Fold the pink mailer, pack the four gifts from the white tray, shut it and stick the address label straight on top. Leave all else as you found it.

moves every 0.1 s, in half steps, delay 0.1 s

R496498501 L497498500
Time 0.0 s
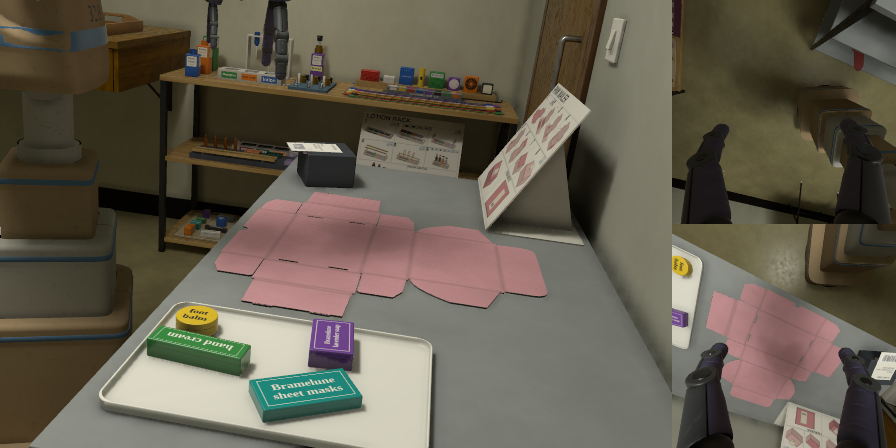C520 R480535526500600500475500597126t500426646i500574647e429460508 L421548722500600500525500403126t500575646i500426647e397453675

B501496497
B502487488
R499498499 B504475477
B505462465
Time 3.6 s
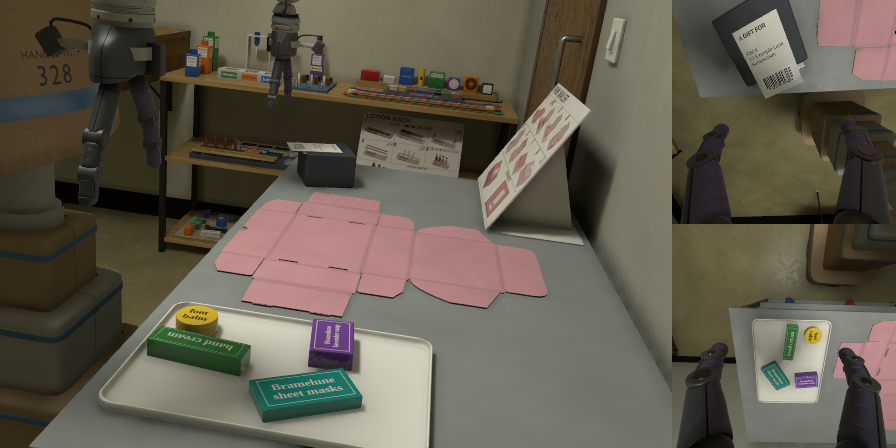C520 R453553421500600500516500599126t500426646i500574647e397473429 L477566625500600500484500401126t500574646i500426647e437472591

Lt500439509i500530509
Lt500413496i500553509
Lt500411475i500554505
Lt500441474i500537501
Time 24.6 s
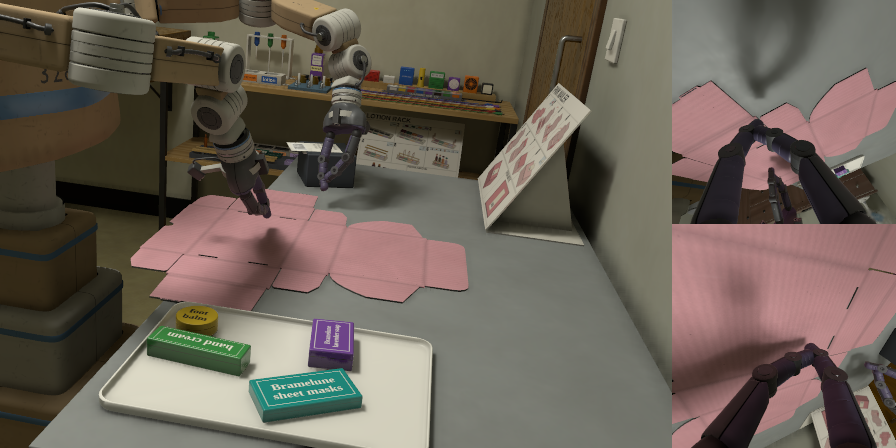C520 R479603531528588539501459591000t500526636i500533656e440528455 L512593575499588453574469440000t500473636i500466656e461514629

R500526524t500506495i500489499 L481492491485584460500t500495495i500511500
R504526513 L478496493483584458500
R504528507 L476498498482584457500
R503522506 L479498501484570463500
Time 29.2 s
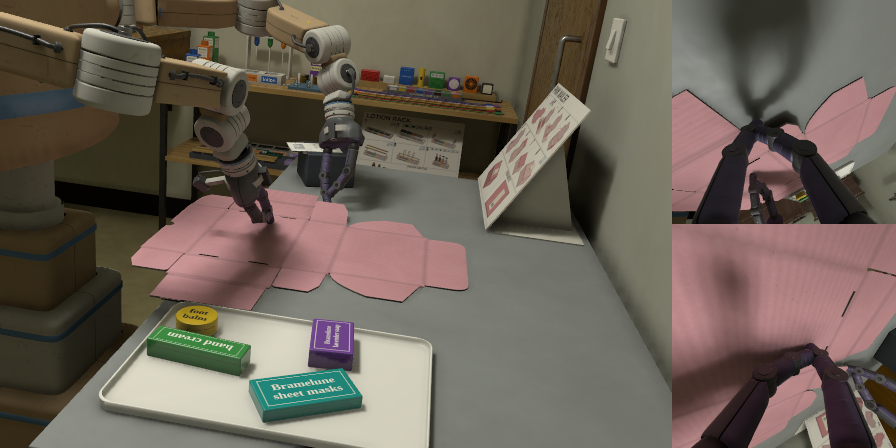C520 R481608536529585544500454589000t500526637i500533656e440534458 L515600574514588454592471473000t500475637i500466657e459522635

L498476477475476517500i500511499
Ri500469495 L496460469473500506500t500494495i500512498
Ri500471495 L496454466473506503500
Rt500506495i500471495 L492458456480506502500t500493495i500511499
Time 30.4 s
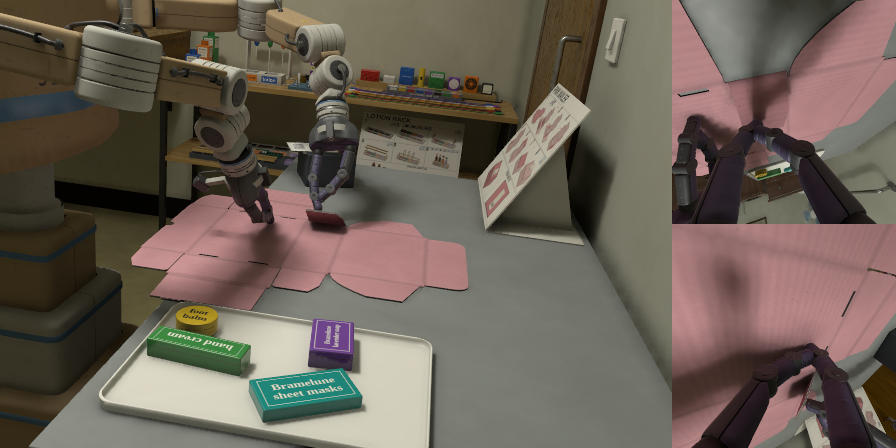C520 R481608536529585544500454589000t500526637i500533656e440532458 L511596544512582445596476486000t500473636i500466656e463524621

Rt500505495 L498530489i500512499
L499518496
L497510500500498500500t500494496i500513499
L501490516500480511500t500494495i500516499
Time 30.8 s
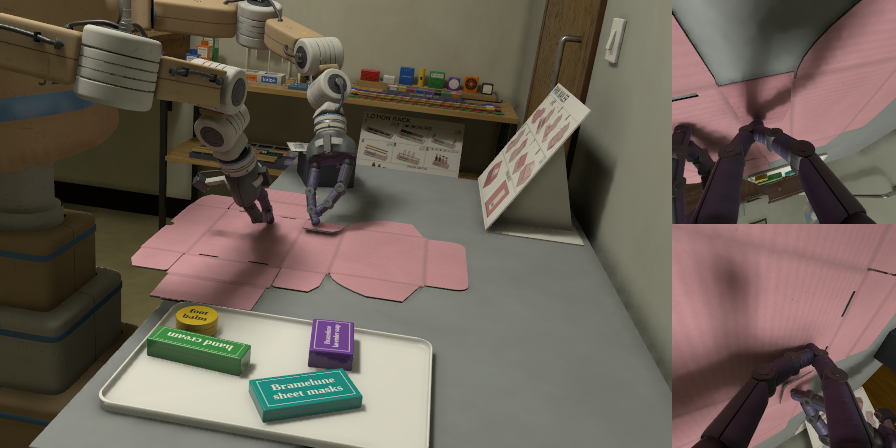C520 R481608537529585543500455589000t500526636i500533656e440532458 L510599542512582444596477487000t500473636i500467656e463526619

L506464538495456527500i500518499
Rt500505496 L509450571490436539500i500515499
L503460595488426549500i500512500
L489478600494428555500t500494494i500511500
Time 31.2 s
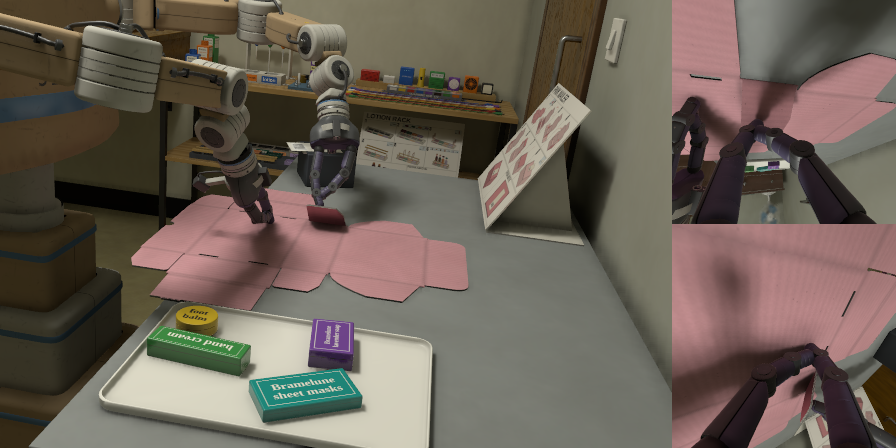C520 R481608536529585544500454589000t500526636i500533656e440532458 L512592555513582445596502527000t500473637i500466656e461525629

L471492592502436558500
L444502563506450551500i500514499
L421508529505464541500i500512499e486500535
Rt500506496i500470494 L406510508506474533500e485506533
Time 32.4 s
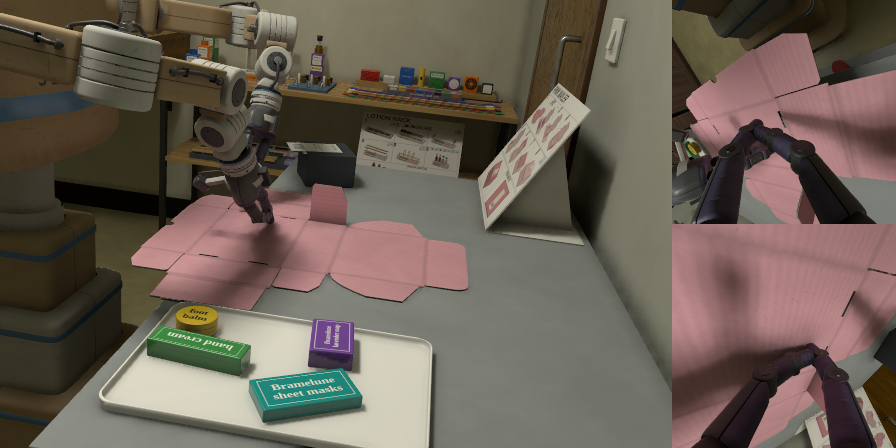C520 R481608536529585544500455589000t500526637i500533656e440532458 L468597567489589455544545578000t500473636i500466656e454531647

Ri500468495
Ri500470495 L496498498
Ri500469495 L463504496494494505500
Ri500471495 L421510491487488515500
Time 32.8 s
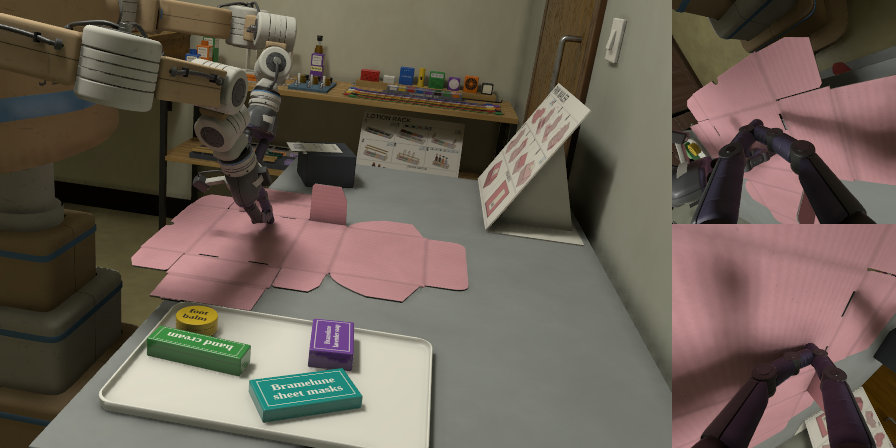C520 R481608536529585544500454589000t500526637i500533656e440532458 L465597566488588454542547578000t500473636i500466656e453532648

Rt500506495i500470495 L396520490475482520500
Ri500469494 L390528493462476524500i500512499e423552579
Rt500506496i500470495 L400540497444468528500
L412552502425460528500t500494496
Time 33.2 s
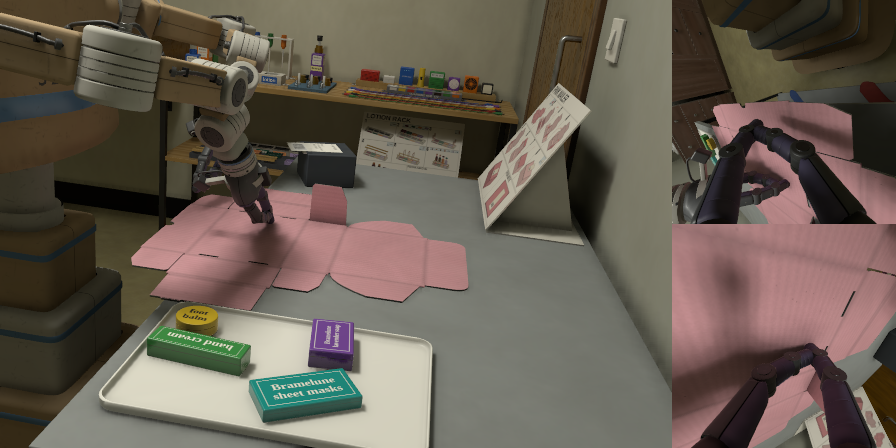C520 R481607537529585544500454589000t500525637i500533656e440532458 L444603564484571431520571568000t500473636i500466656e438543663

Rt500506495i500471495 L436562502417448517500t500494495
Rt500506494i500469494 L456572497419438504500
Ri500470495 L479574489431430493500i500512499
Ri500471496 L498570480442428488500
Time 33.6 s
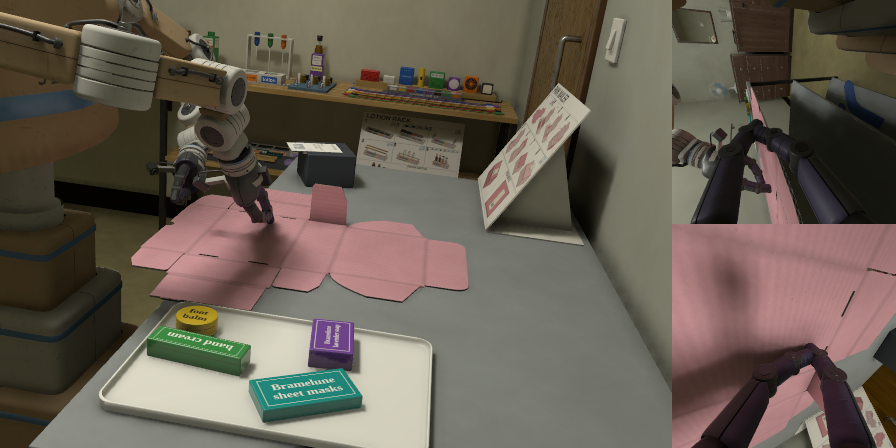C520 R481607537529585544500454589000t500526637i500533656e440532458 L436615562514524404496597523000t500473636i500466656e414560670

L515544478465448489500i500512500
Ri500469495 L531514480485474492500t500495494
Rt500506495i500470495 L530484488499492499500
Ri500469494 L513466496504498502500t500494495
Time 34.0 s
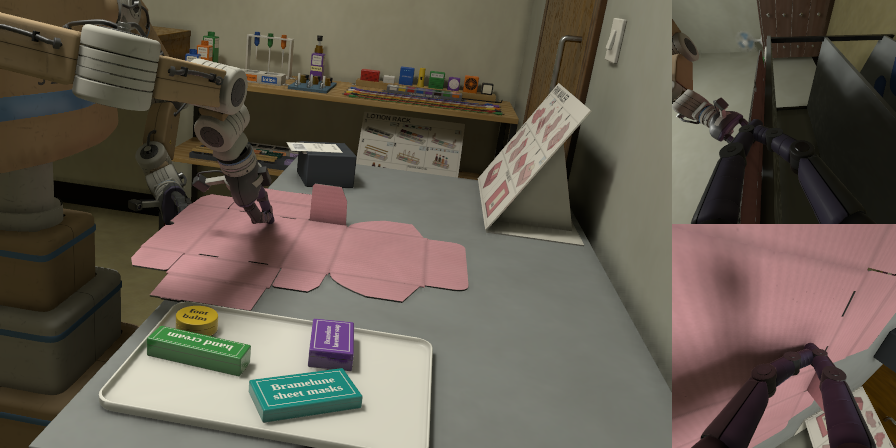C520 R481608536529585544500455589000t500525637i500533657e440532458 L441619558537507407497600507000t500474636i500466656e407573663

Ri500470495 L507452502511506503500i500513499e527456529
Rt500508494 L511442503521514508500i500514498
Rt500510492i500470494 L522438504531524510500t500491491i500512499
Rt500507495i500469494 L531436504539534510500t500493493i500514499
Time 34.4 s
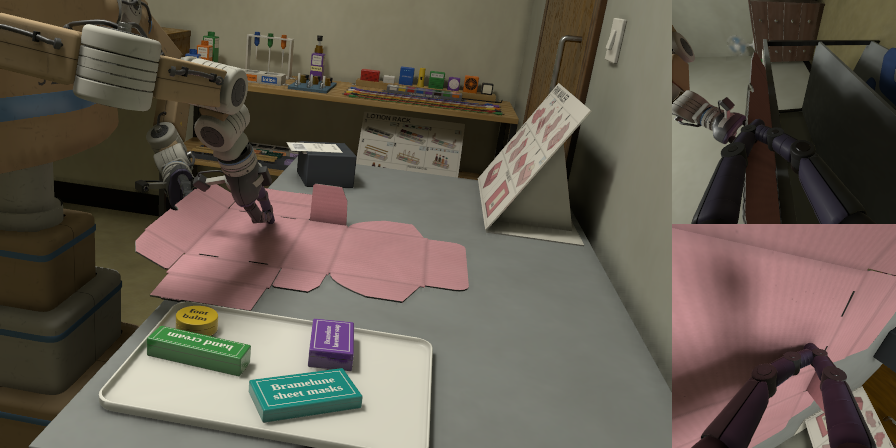C520 R481608537529585543500455589000t500526637i500533656e440532458 L443609559528522407493598521000t500474637i500468656e414561670

Ri500470494 L539442504544540509500i500517499
Rt500506495i500468494 L548446505548542508500i500516499
Rt500506494 L555454504552538503500i500518498
Ri500470495 L557460499552532501500t500491492i500513499
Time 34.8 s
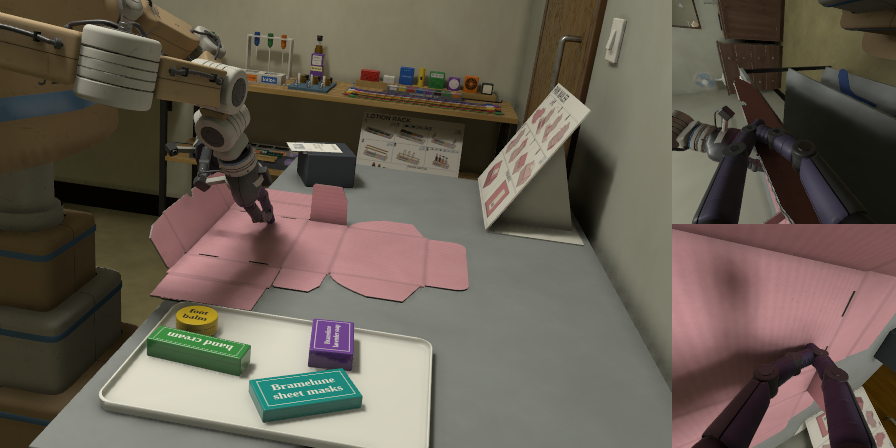C520 R481608537529585543500455589000t500526637i500533656e440532458 L451600560502551414499586551000t500475637i500469657e429547669

Ri500470496 L558466498550526498500t500493493i500510500
Rt500506494 L560472497548522496500t500492491
L555480492544514497500t500492492i500509500
Ri500468495 L551488491540506496500
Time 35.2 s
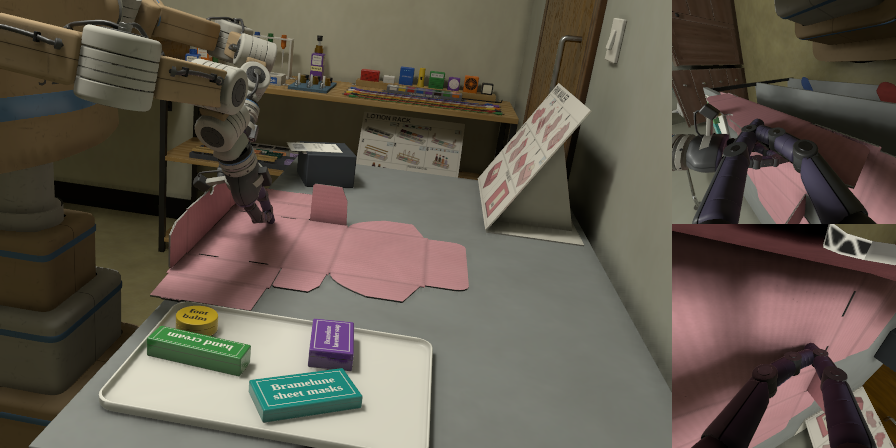C520 R481608536529585544500455589000t500526637i500534657e440532458 L461596560491575435510566575000t500475636i500467657e447539655

Ri500470495 L547498492537500496500t500490491
L546506493534498496500t500485493i500512499
Rt500507495 L533508494524498497500t500490492i500514498
L514502498t500494494i500516498
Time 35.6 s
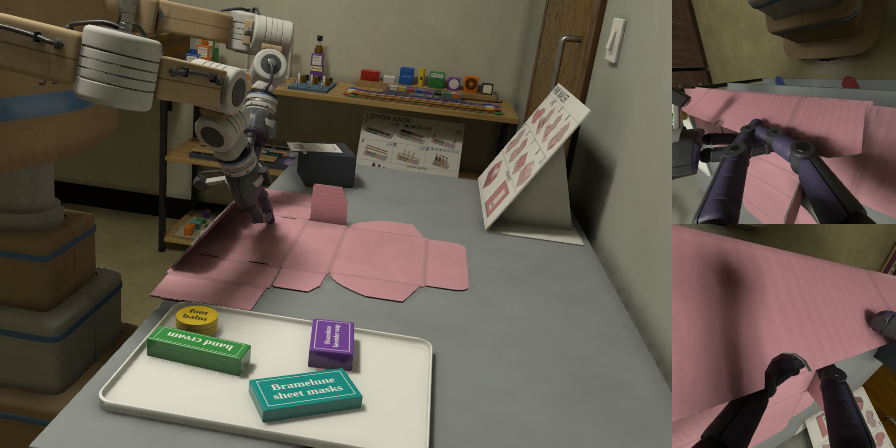C520 R481608536529585544500454589000t500526637i500534657e440532458 L470597559493588452512548587000t500472637i500463657e456533642

Rt500506495i500469494 L487490504t500497495i500515499
Rt500506495i500470494 L464480509i500515499
Rt500509492 L444480511i500513499e492488518
Rt500506495i500468494 L433488513e491490519
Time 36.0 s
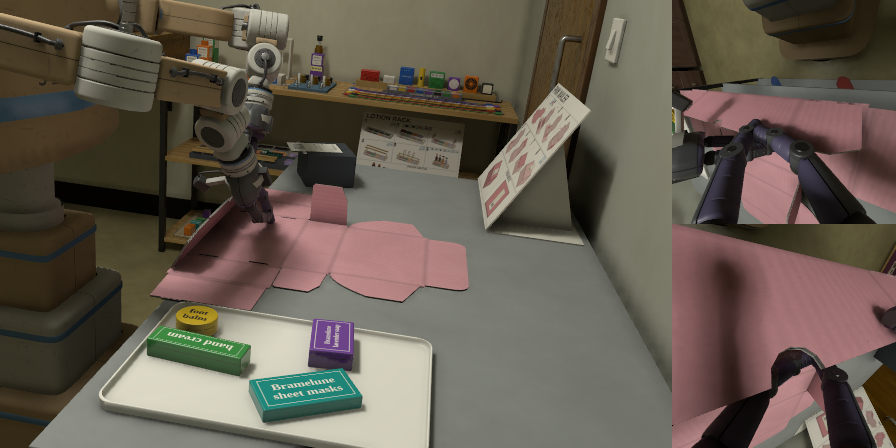C520 R481608537529585544500454589000t500527637i500534656e440532458 L464594560494588453512547587000t500473637i500465656e456531644

Ri500470495 L434502531i500514498
L441516557i500512498
Rt500506495 L461526599500500506500i500511499
Rt500506494 L482532631502502511500
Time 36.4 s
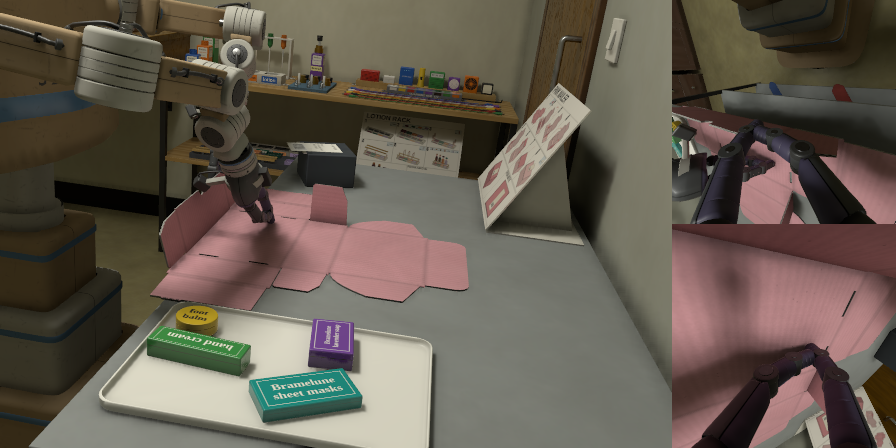C520 R481608536529585544500454589000t500527637i500534656e440532458 L453597571493588453511547588000t500473636i500467656e447533656

Ri500470496 L493524602i500512500
L495510548t500496495i500512500
Rt500506494i500470496 L498500507501500501500
Ri500468495
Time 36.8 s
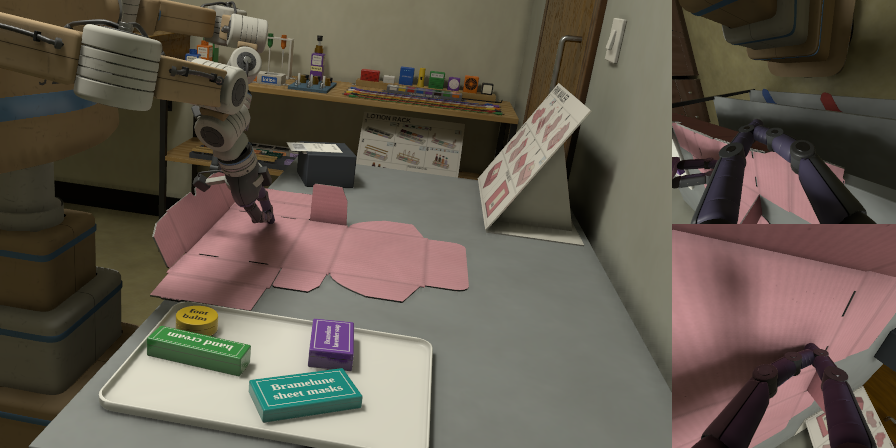C520 R481608536529585543500455589000t500526636i500534656e440532458 L452600585489588454510547588000t500474636i500467656e439533665

Ri500469495 L500498497i500511499
Rt500506495i500468494 L520504495499500496500
Ri500470495 L546510493499500490500t500494496
L560502491
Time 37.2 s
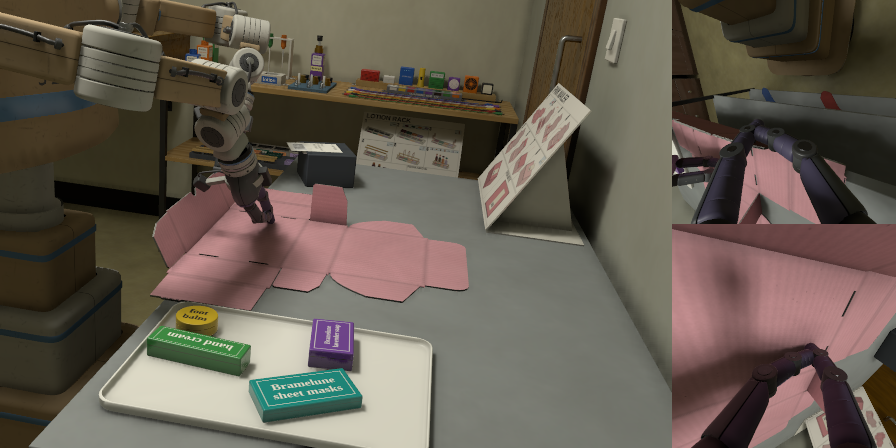C520 R481608537529585543500455589000t500526637i500533656e440532458 L456601584492588454511547588000t500474636i500467656e440533664

Rt500507494 L563486485500500494500
Rt500505496i500468494 L559478473t500494495
Rt500507494i500470494 L548476458t500494494
Rt500505496 L535480443i500511500
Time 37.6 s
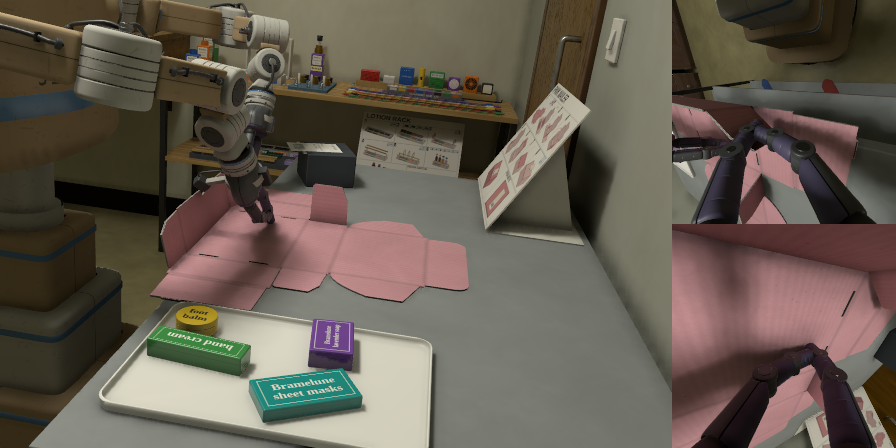C520 R481608537529585544500454589000t500526637i500533656e440532458 L468598579493588454513547588000t500474636i500467656e447533657

L520484436e542492445
Rt500505496i500470495 L501490434e535494449
Rt500505495 L483496434e527502456
L465504445t500493494e518510467
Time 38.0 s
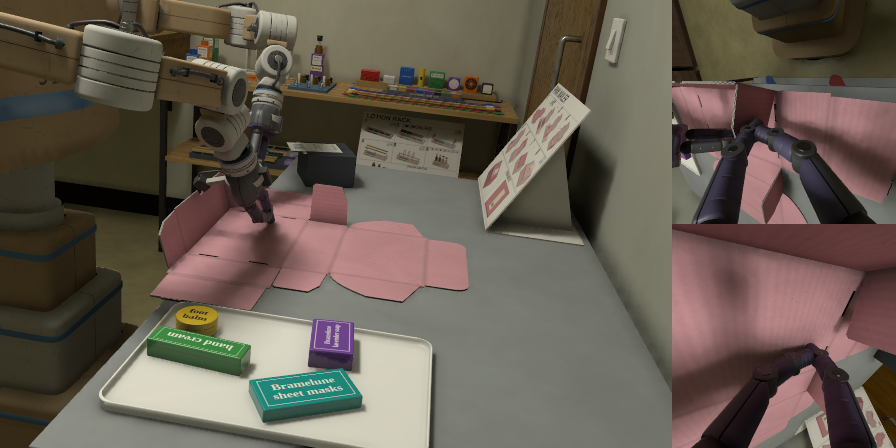C520 R481608537529585544500454589000t500526637i500533656e440532458 L470596566494589454513546588000t500474637i500467656e454532647

Ri500470496 L454510453i500511499
L449514465i500512498
L449518477t500494495i500511499
Ri500470495 L462514489t500494496i500511499
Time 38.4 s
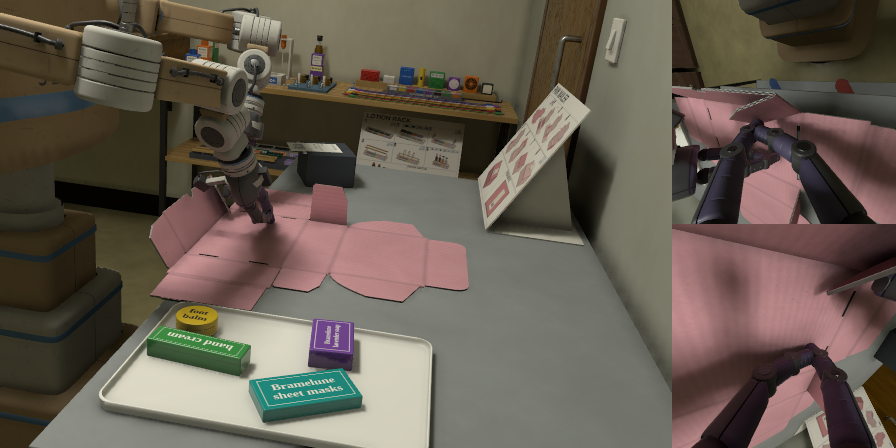C520 R481608536529585544500454589000t500526637i500534657e440532458 L460600558494589454512546588000t500474636i500467656e456535642

Lt500493495i500511499
Ri500469494 L514492506t500491492
Rt500506496i500470495 L543482514t500494494
Ri500470494 L558478533t500495495
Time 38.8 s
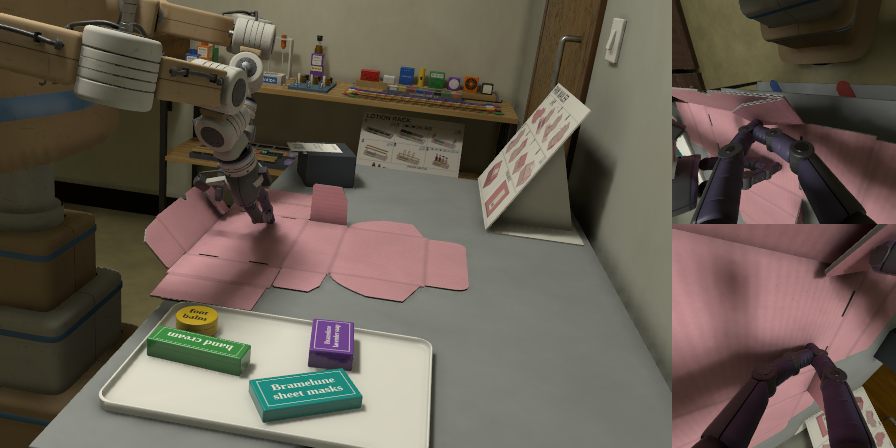C520 R481608537529585544500454589000t500526637i500533656e440532458 L462599559494589454513546588000t500473636i500466656e456535643

L560482553499500501500
Ri500468494 L538488576493498501500
Rt500505495i500469495 L510492594483496502500
Ri500470495 L481504600472492502500
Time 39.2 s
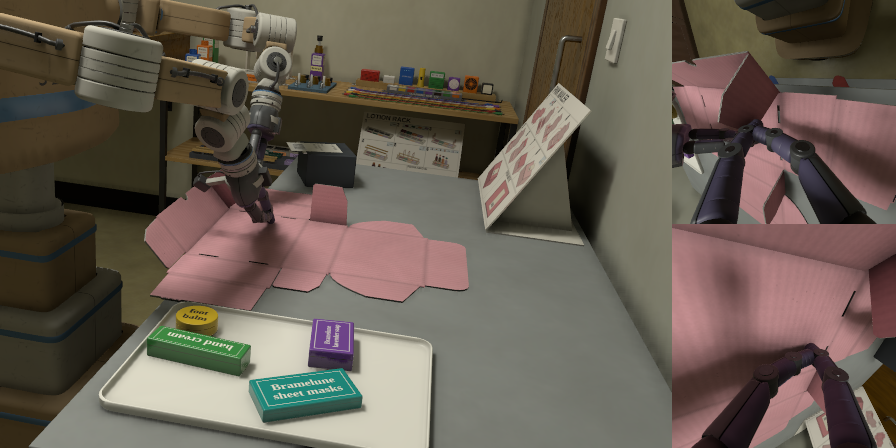C520 R481608537529585544500454589000t500526637i500534656e440532458 L470596572493586449511551585000t500473636i500466656e448533655

Ri500470496 L462518598463488501500
Rt500505495 L451528589459484503500t500494496
L450528584459482503500
Ri500470495 L465518559472488502500
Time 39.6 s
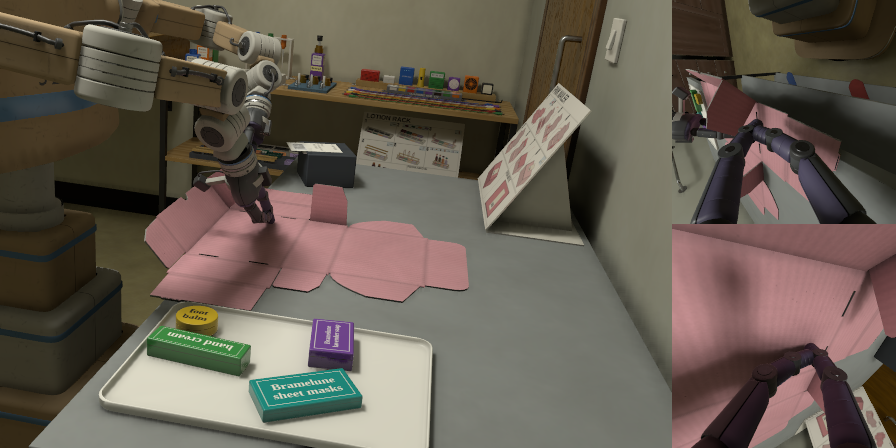C520 R481608537529585543500455589000t500526637i500533657e440532458 L462601591498569427502573569000t500473636i500466656e422535676

L483508529
Ri500469494 Lt500495495
Ri500471495
Rt500506496i500470495
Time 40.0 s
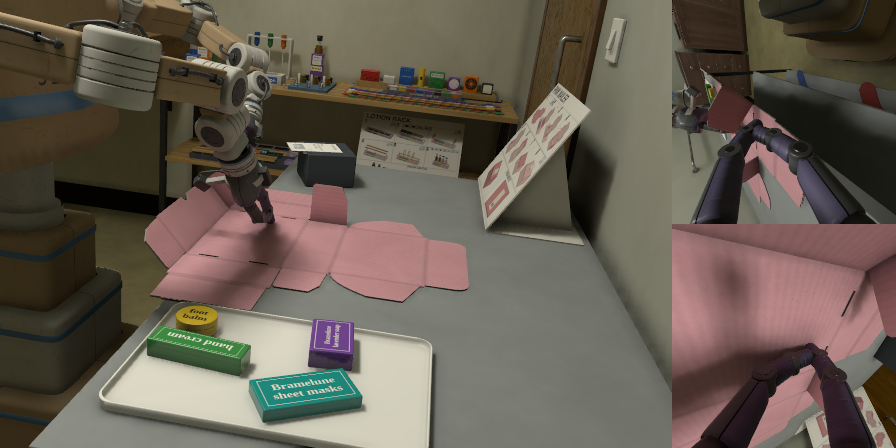C520 R481608537529585544500454589000t500526637i500533656e440532458 L460602594500565424500576565000t500473636i500466656e418534678

Lt500495494i500512500
Ri500469494
Ri500470495 L499498496
Rt500505495 Lt500494495
hold
Rt500505494i500469495 Li500514498
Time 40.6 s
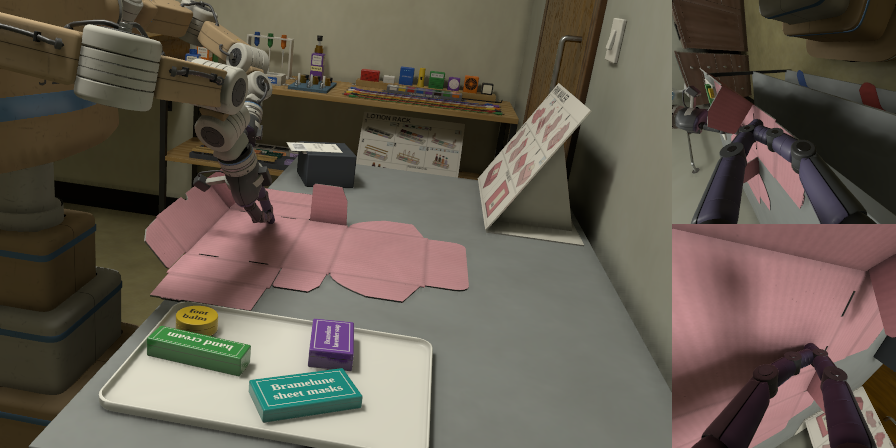C520 R481608537529585544500454589000t500525637i500533656e440532458 L460602594500565424500576565000t500474636i500466656e418534678

Ri500470496 Lt500493494i500512499
L494510500489492500500t500495496
Rt500506495i500469495 L486540505462476497500t500493494i500511499
Ri500470495 L478568512439462493500t500494495
Ri500471495 L484582509434454488500
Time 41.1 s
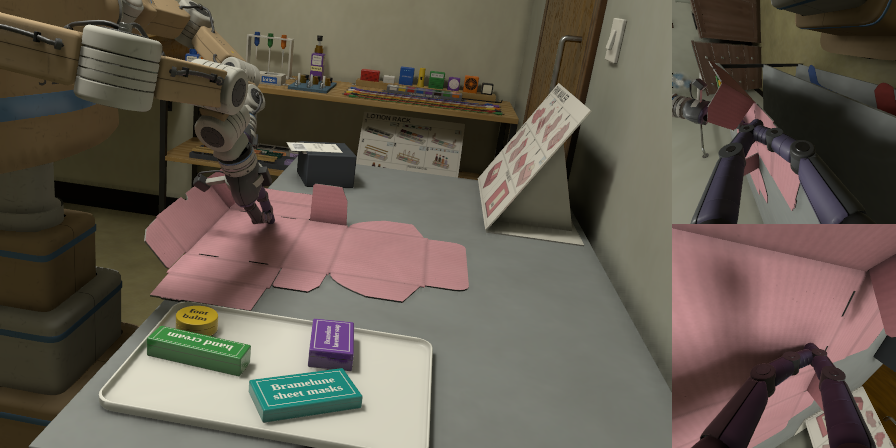C520 R481608537529585544500454589000t500525637i500533657e440532458 L458609594512546412493589545000t500473636i500466656e413537679

Rt500507495i500470494 L496580498437454482500
Rt500508494 L523558487450462484500t500494496e503632448
Ri500470494 L546528479465472486500i500512499
Rt500506496i500470495 L540482485486486494500t500495495
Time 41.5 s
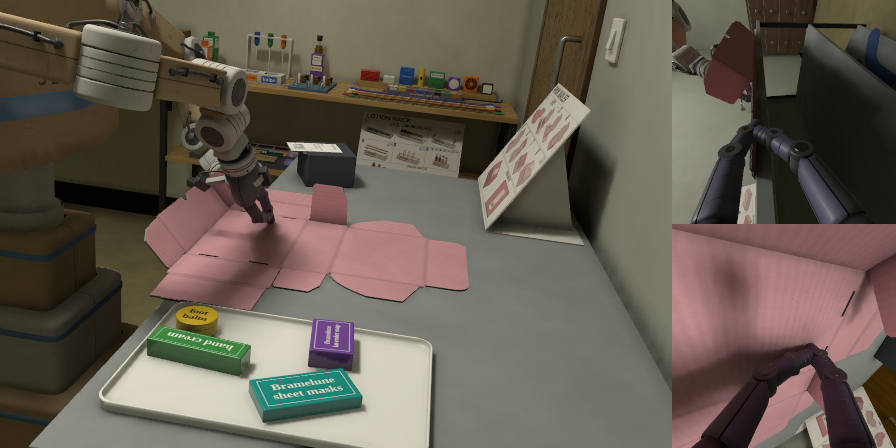C520 R481608537529585543500455589000t500526637i500533656e440532458 L464620593537511408496599510000t500473637i500466656e414560671

Rt500505495 L516448494504498502500
Ri500470495 L504426499520508506500i500512500
L500420492528516510500
L501418483535524511500t500494494
